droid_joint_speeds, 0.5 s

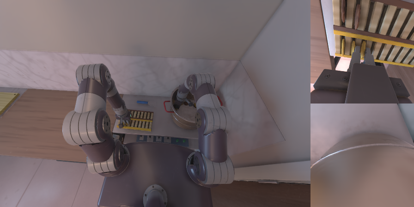R joints -6 55 20 75 0 29 -55, 514 -142 826, 1 0 -100, 87 -49 1, 7. L joints 12 19 49 106 2 6 -15, 331 244 859, 0 0 -100, -2 -100 0, 14. Torso joints 750. Base. Camera 11 7 1613, 55 5 -83, 9 -100 0

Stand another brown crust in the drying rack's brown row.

[0.03, -0.02, 0.02, 0.03, 0.00, -0.03, -0.03, 0.91, 0.01, -0.09, 0.03, 0.00, 0.47, 0.06, -0.50, 0.86, 0.007, 0.000, 0.000, 0.000]
